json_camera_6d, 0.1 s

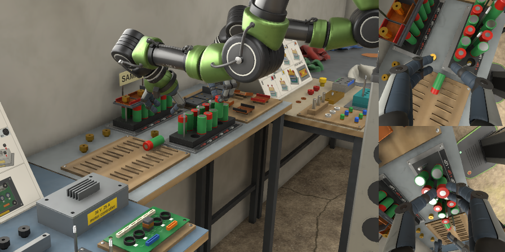R 88 -91 1603, -2 94 35, 62 29 -73, 17, tips 0 -17 144, 12 16 146, -12 17 147. L -69 -50 1497, 3 54 84, 95 25 -20, 34, tips 0 26 146, 12 -25 147, -12 -25 146. Base. Camera 1463, 2 -93 -37
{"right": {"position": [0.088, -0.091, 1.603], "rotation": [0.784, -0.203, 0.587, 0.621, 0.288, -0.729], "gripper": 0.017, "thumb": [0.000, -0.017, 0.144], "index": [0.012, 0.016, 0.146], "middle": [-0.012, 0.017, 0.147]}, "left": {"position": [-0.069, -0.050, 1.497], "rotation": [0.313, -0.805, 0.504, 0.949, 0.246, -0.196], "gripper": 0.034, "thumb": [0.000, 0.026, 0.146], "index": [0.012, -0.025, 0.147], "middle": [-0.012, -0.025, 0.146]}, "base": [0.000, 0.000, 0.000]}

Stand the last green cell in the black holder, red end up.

{"right": {"position": [0.088, -0.091, 1.603], "rotation": [0.784, -0.203, 0.587, 0.621, 0.288, -0.729], "gripper": 0.002, "thumb": [0.000, -0.006, 0.140], "index": [0.012, 0.007, 0.143], "middle": [-0.012, 0.006, 0.143]}, "left": {"position": [-0.069, -0.045, 1.494], "rotation": [0.605, -0.707, 0.367, 0.795, 0.509, -0.331], "gripper": 0.034, "thumb": [0.000, 0.026, 0.145], "index": [0.012, -0.025, 0.147], "middle": [-0.012, -0.024, 0.146]}, "base": [0.000, 0.000, 0.000]}
